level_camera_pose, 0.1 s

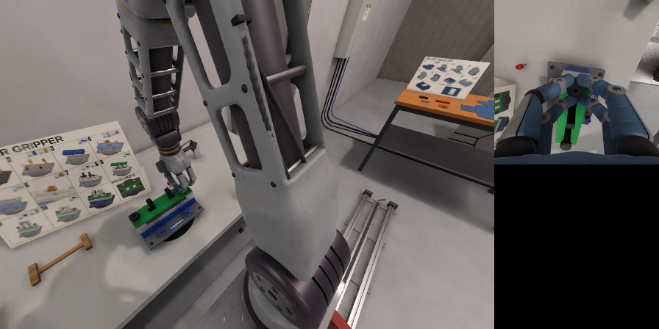R -221 442 394, -1 100 1, 84 1 -54, 2, tips 19 -10 146, 18 8 146, -18 8 146, -18 -7 145. Base. Camera 564, 0 66 75, 100 0 0
R445611348499600501584501446002t500500500i500500500m500500500r500500500 B500500500

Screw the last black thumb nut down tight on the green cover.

R445611349499600501584501446016t499495500i500508501m500507501r500489502
